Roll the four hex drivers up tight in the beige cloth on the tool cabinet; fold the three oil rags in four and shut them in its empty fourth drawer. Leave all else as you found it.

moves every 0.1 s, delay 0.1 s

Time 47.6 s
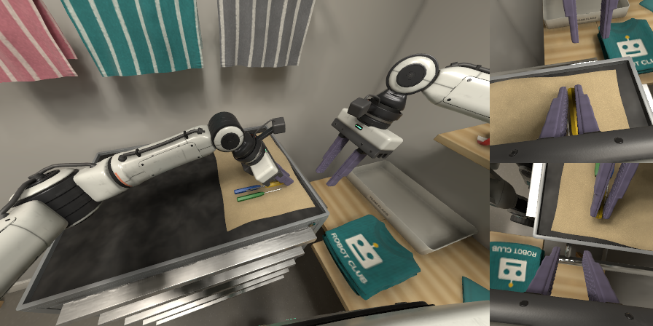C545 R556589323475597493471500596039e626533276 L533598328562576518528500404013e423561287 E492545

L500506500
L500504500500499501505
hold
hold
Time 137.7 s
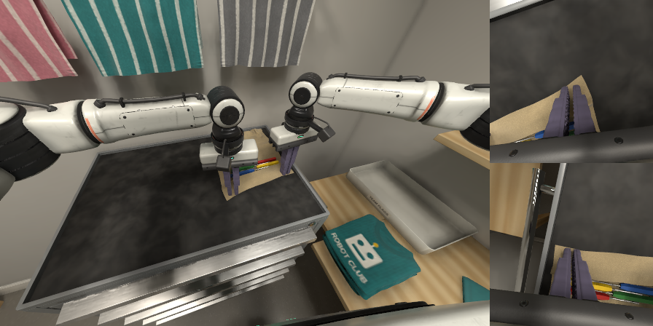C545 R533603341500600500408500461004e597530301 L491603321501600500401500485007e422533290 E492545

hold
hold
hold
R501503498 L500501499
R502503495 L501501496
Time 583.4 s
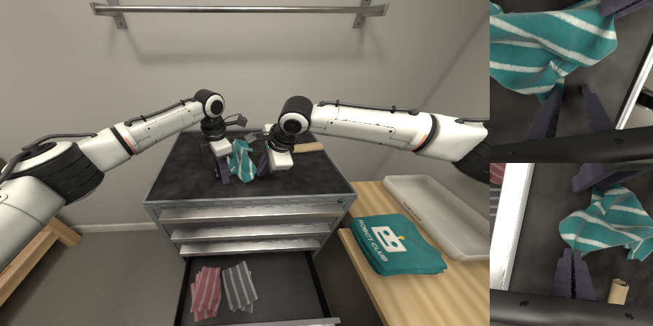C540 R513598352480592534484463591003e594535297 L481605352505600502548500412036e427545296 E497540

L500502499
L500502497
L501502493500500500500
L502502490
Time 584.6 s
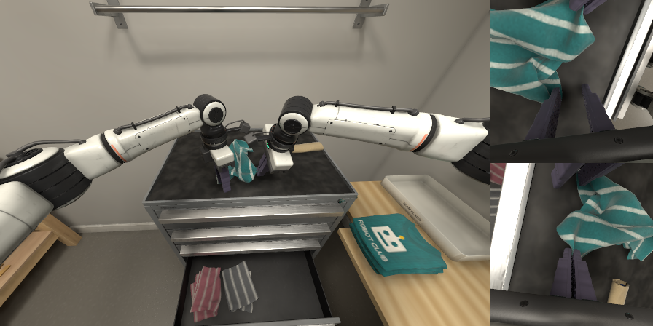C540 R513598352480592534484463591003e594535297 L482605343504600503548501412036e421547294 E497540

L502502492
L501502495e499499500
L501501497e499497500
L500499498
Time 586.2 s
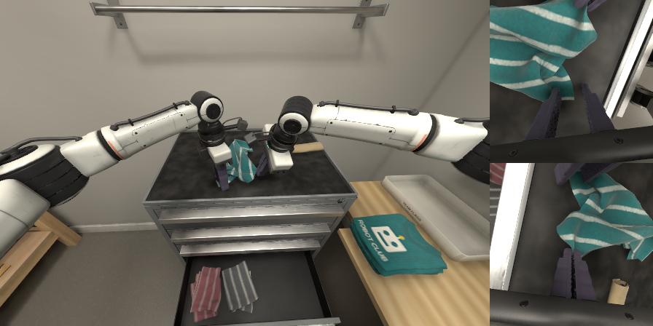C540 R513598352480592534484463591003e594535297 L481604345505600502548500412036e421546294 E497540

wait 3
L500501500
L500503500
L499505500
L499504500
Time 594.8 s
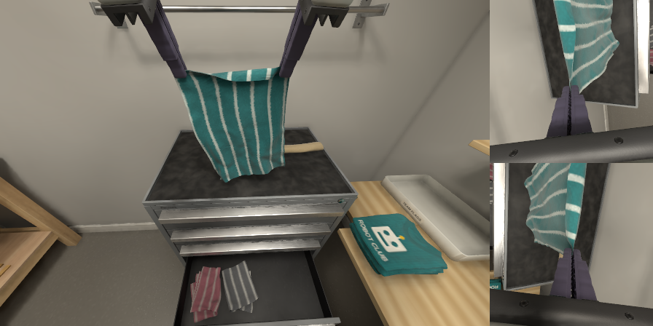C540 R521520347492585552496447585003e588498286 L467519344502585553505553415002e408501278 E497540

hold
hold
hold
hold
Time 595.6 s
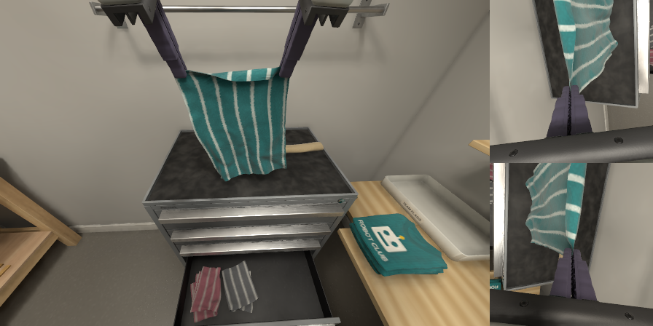C540 R521520347492585552496447585003e588498286 L467519344502585553505553415002e408501278 E497540

hold
hold
hold
hold
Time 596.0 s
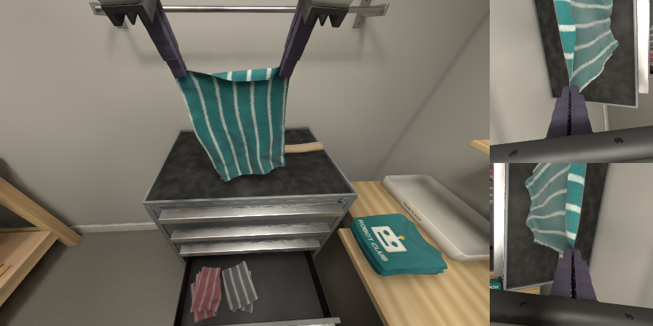C540 R521520347492585552496447585003e588498286 L467519344502585553505553415002e408501278 E497540

hold
hold
hold
hold
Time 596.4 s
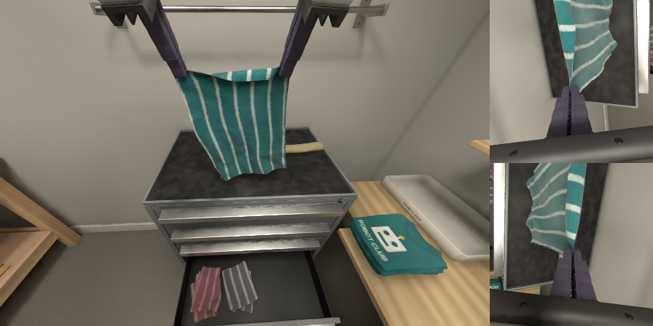C540 R521520347492585552496447585003e588498286 L467519344502585553505553415002e408501278 E497540

R500500499 L500500499
R501501498 L500500497
R501503495 L500500495
R500504492 L500500493
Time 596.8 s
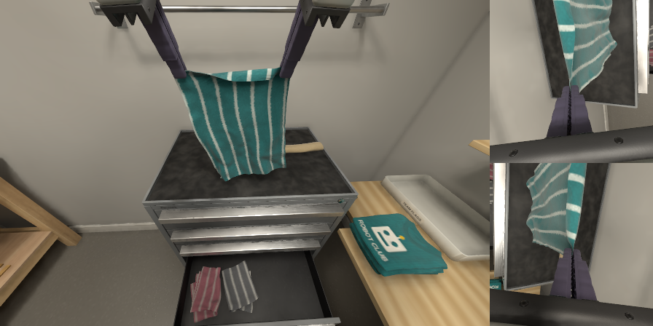C540 R521520347492585552496447585003e588498286 L467520343502585553505553415002e408501278 E497540

R500504492 L500501492
R500505492 L500501492
R501505492 L501501492
R501505492500499500500 L501501492e497495495
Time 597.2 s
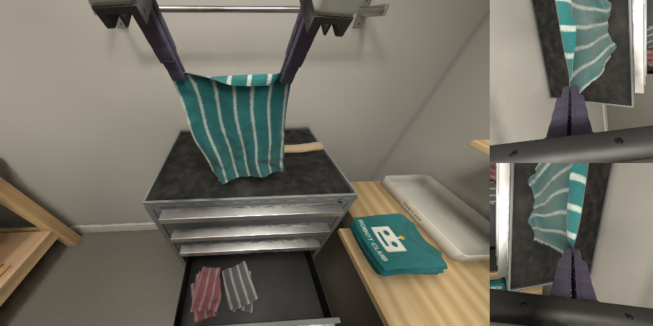C540 R521522343492585553496447585003e591499286 L467520339502585553505553415002e406501277 E497540

R500505492 L500501492e496493493
R500505492 L500500492e496494493
R501504492 L499501492e497496495
R501504492 L500501492
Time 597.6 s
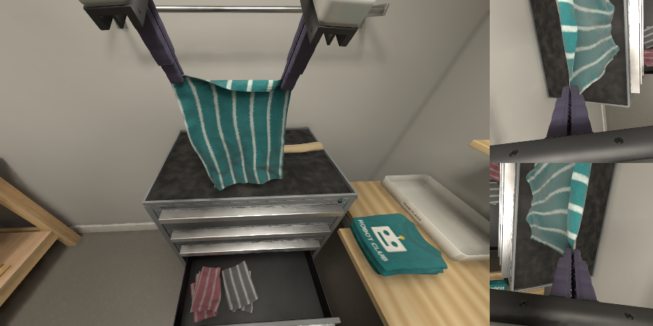C540 R521524339491585553495447585003e593499285 L467520336502585553505553415002e404498274 E497540

R500504492 L500501493
R500505492 L500501493
R501505492 L500501492
R501505492 L500501492
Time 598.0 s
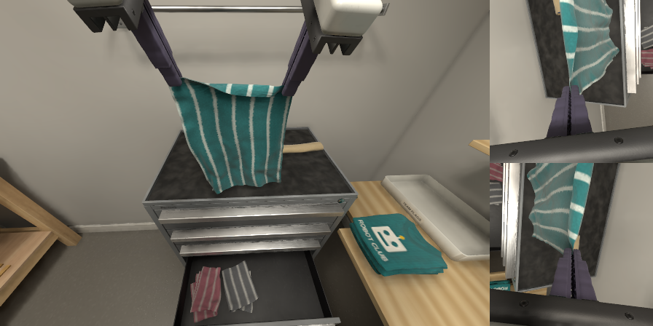C540 R521526335491585553495447585003e594500285 L467521332502585553505553415002e403498274 E497540

R500504492 L500500492
R500504492 L500500492
R500505492500500499500 L500501492
R500505492 L500501493
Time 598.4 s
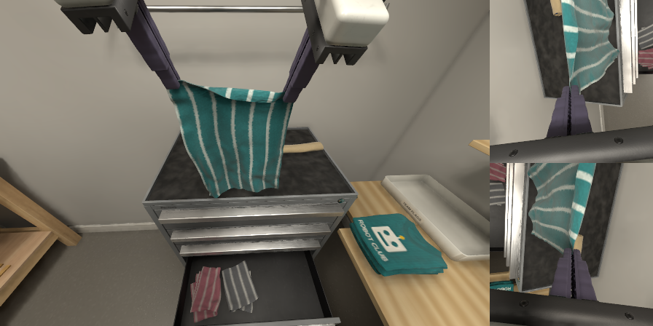C540 R522528332491585553495447585003e595500284 L467521329502585553505553415002e402498273 E497540

R501503494 L500501495
R501502497 L500500497
L500500499
R500502501 L500502500
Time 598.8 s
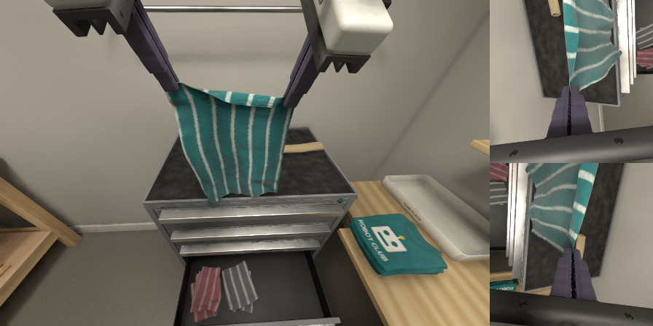C540 R522529330492585553495447585003e596501284 L467521327502585553505553415002e401498272 E497540

R500504503499500500500 L499504503499500501500
R500506505 L499505505
R500507506499500500500 L500507506499500500500
R500507506499500500500 L500507506
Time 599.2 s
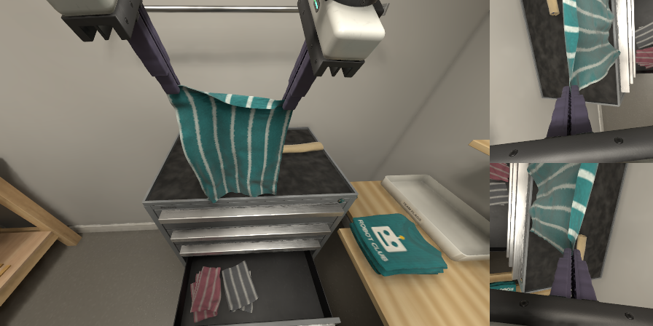C540 R522532332491585551495448585003e596502285 L467523329502585552505552415002e402499273 E497540

R500507506499500500500 L499507506499499500500
R500508507 L499508507
R500508508499500500500 L500509507499500500500
R499508508 L499509508
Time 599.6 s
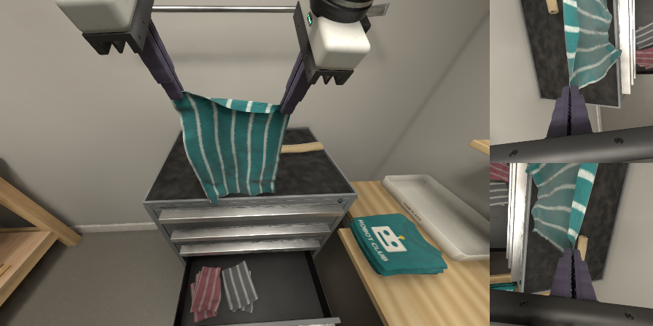C540 R521535335491586550495450586003e596504286 L467527332502586551505550414002e402501275 E497540

R499509508499500499500 L499509509499500500500
R500510509 L499509510
R500511511e500503502 L500510511
R500512512500500500500 L500512511
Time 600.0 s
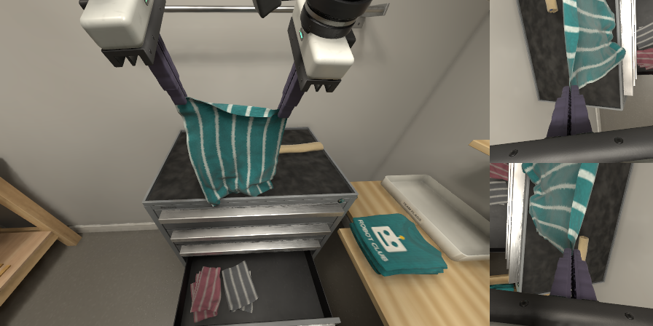C540 R521540339492587549494451587003e595506288 L467531336502587550505549413002e402504277 E497540

R499512513499500500500 L499512512499500500500
R499513513 L499513513
R499513514 L499513514
R500513514500500500500 L499513515500500500500
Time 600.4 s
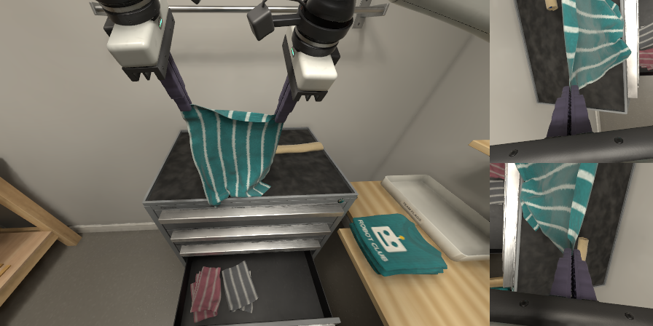C540 R521545345492587548494452587003e594509290 L466537342502587549505548413002e403507279 E497540

R500513514 L499513515e501504503
R499514515499500500500 L498513514
R499514514 L499513514500500500500
R499514514 L499514514499500500500
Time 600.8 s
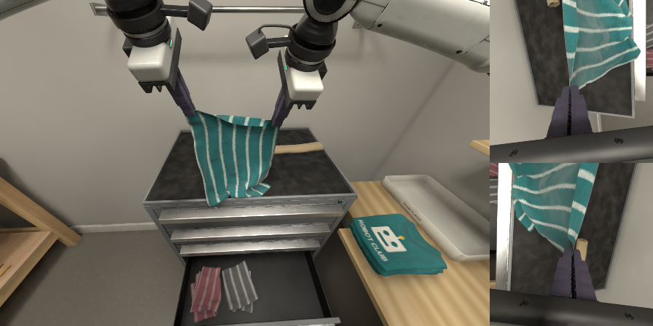C540 R520552351492588546494453588003e593512292 L466543348502588548505548412002e403510281 E497540

R500513514 L499513514
R500512513 L499513513
R499512513 L499512513
R499513513 L499512513501500500500e502511505
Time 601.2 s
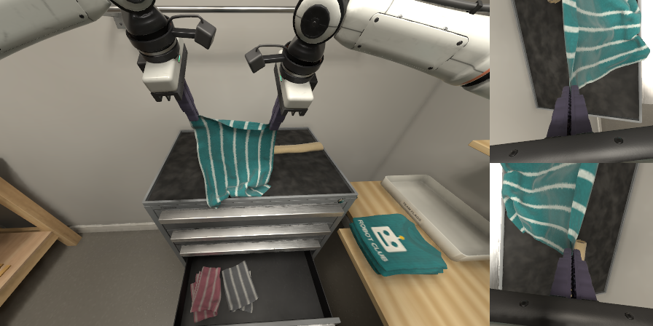C540 R520556357492588547494453588003e592515294 L466548353502588547505547412002e404512282 E497540

R500513513501500500500e498504502 L499513513
R500512513 L499513513501500500500
R499511513 L499512513
R499513513501500500500 L499512513501500500500
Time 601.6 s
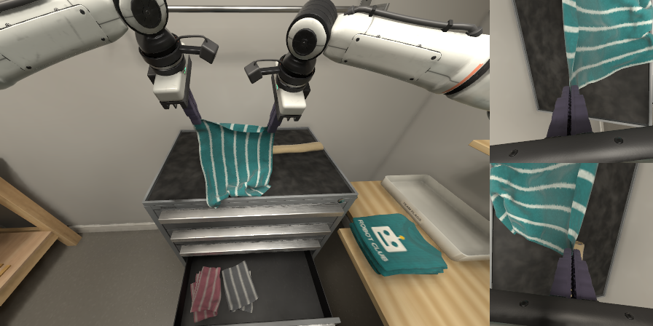C540 R520563363492588547494452588003e589517296 L465554360502588548505548412002e406517285 E497540

R499514513 L499513513
R500513513 L499513513501500500500
R500513513501501500500 L500513513
R500513513 L499513513501500501500
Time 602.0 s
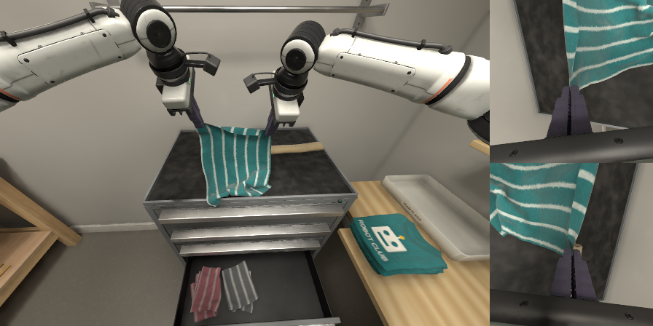C540 R519568369492587548494451587003e588521297 L465560366502587549505549413002e407520287 E497540

R499513513501500500500 L499512513
R499512512 L499512512501500500500
R500508509501500500500 L499509509
R500505506 L500505505501500500500
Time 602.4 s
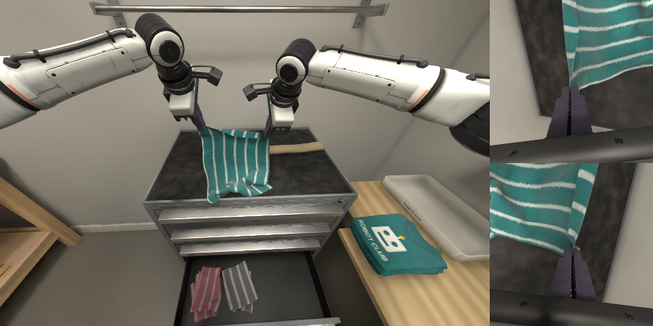C540 R519573374492587549494451587003e586523298 L465565370502587549505549413002e408522288 E497540

L500502502
hold
hold
R500497498 L499496498
R500493496 L499492496
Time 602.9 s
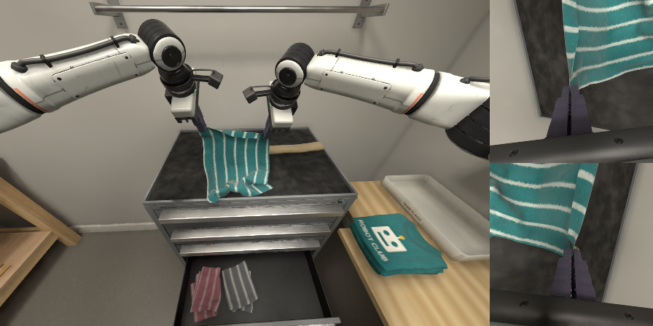C540 R519574374492587549494450587003e586524299 L465566371502587550505550413002e409523288 E497540

R500486492 L499486492
R501481489 L499482488
R501479487 L499479487
R500479486e504487495 L499479486
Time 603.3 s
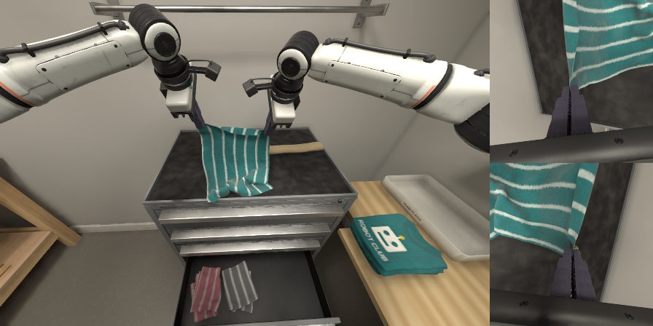C540 R519567371492587549494450586003e587521297 L464559367502586550505550414002e407520287 E497540

R500480486e503487495 L499480486
R500480486e503488495 L499480486499500500500
R500481486499500500500 L499481485
R501482485 L499481485
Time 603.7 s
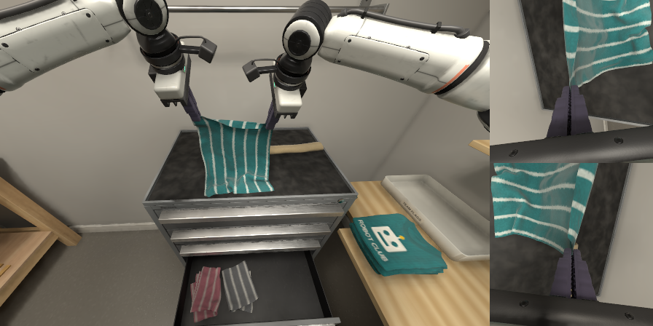C540 R519558364492587549494450587003e589515295 L464550361502587550505549413002e406515284 E497540

R501482485 L499482485e496488493
R501482485500501500500 L499482484
R501482484 L498482484
R500483483 L498482484
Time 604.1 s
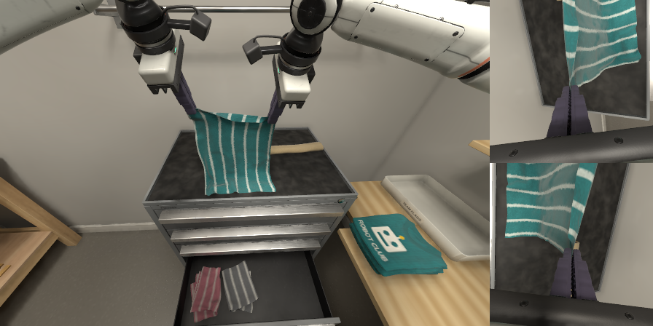C540 R519550358491587549495450587003e590512293 L464542354502587550505550413002e404511282 E497540

R500482483 L499481483
R501481482 L499481482
R500480481 L499480481
R500480481 L498480480
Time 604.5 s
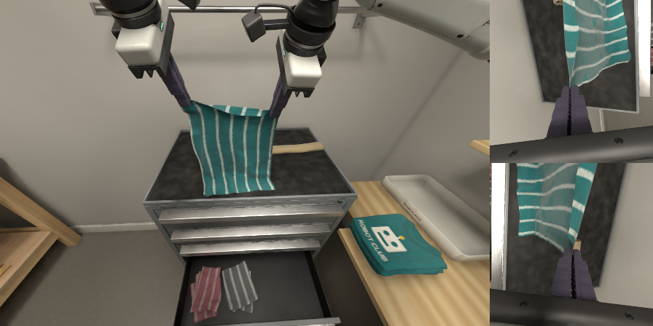C540 R519542350491587549495450587003e591507291 L464534347502587550505549413002e403507279 E497540

R501481481e502487492 L498481480
R501483480500500500500 L498483481501500500500
R501485480 L499485481
R501488481 L499488481e497490491
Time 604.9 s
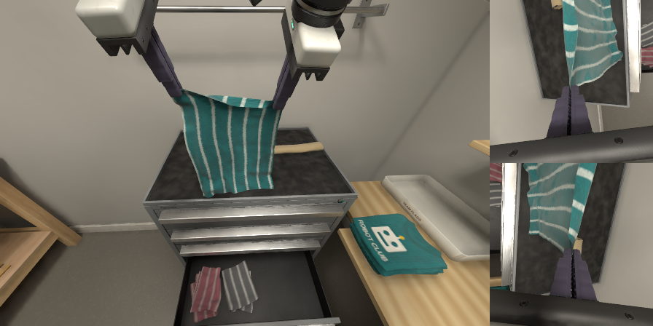C540 R519535342491587549495450587003e592504288 L463527339503586550505550414002e402504277 E497540

R501493483500500499500 L499491482e496487488
R501496483 L499495483e494488487
R501498483 L499498483e494492490
R501500483500501500500 L499500483
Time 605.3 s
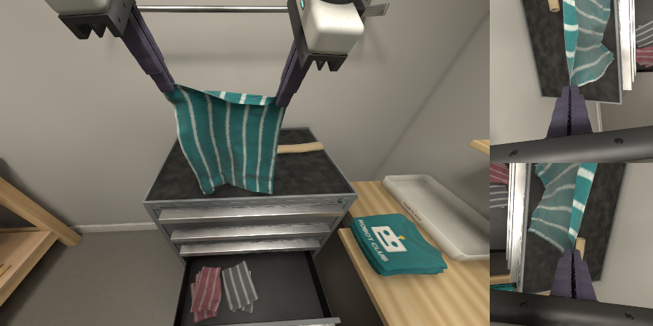C540 R519531333491586550495450586003e593501286 L463523330503586551505551414002e399499271 E497540

R501501483 L499501483
R502501483 L499501483
R502501483 L500500483
R502501484 L500500483e496493490
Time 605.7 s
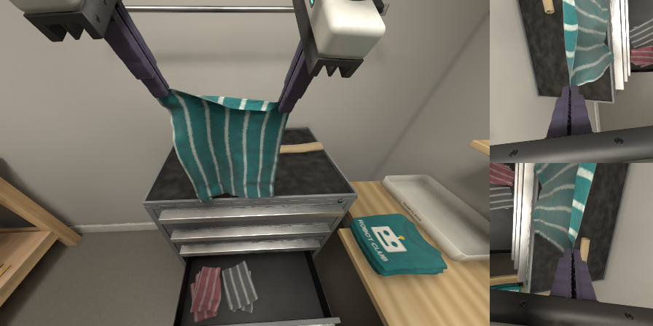C540 R519531325491586550495449586003e595500284 L464523322503586551505550414002e397498269 E497540

R502501485 L499500485e495491487
R501501486 L499500486e496492489
R501500488500500499500 L499501488
R502501490 L500500490
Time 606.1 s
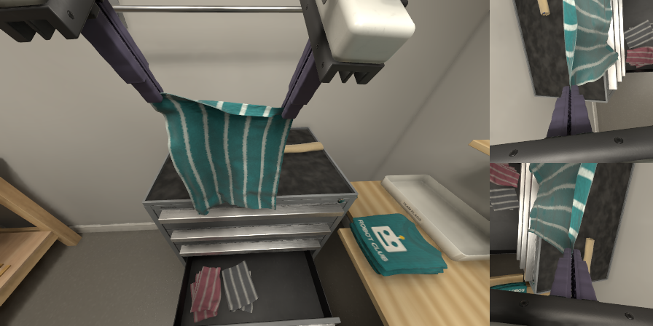C540 R519531319491586550495449586003e596499283 L464523316503586551505550414002e395495265 E497540

R502502492 L500501492
R501503494 L499502493
R501506494 L499506495
R501511495499500499500 L499511495
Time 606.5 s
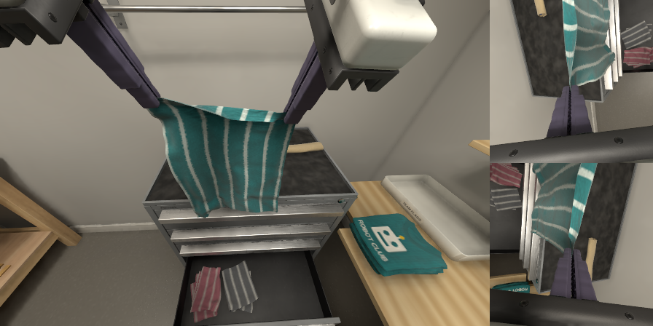C540 R520531316491586550495449586003e596499282 L464523312503586551505550414002e394495264 E497540

R501515496 L499515496499499500500
R501518497499500500500e504504500 L499517497
R501519498499500500500 L499518498499500501500
R501519498 L499518498499500501500
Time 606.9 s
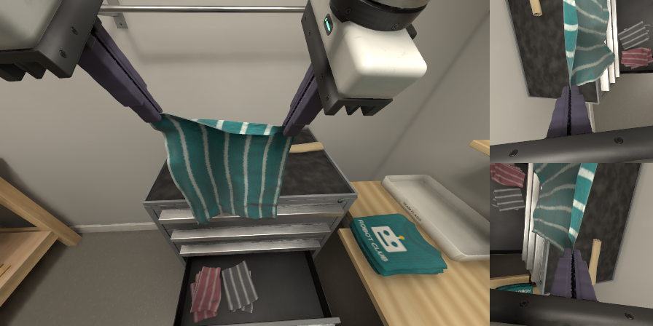C540 R520538314491587549495450587003e598501283 L464530310503587550505550413002e393498264 E497540

R501518499499501499500 L499518499
R501517500 L499517500499500500500
R501517500499500500500 L499517501
R501518501499500500500 L499517501
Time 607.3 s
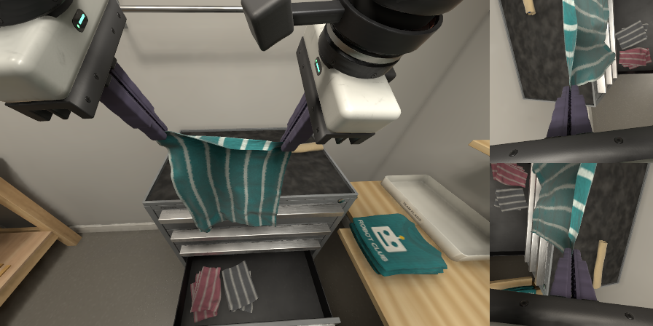C540 R520545313492587549495451587003e599504284 L464537310503587549505549413002e391501265 E497540

R501518501 L500517501e497504500
R501518501499500499500 L499517501499499500500
R500518501 L499517500
R501518501 L499518501499500501500
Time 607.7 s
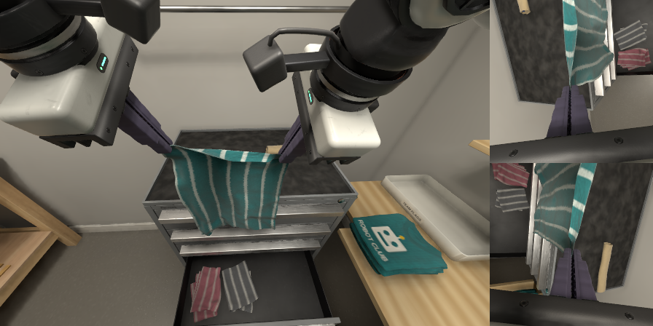C540 R520552314491588548495452588003e599507286 L464544310503588548506548412002e390503266 E497540

R501514501 L499514502
R501509501 L499508501
L499504500
hold
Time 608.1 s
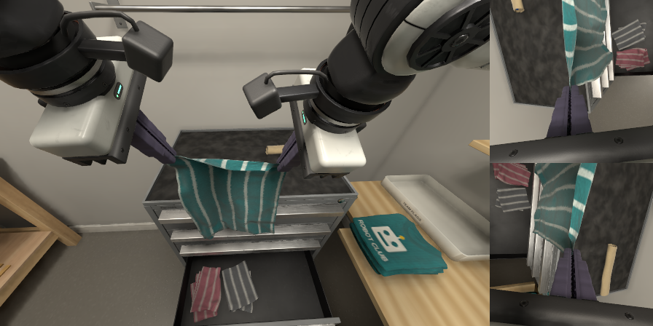C540 R520557314491588548495452588003e600509287 L464549310503588548505547412002e389505267 E497540

R501502500
hold
L499500501
R501501502 L499500503
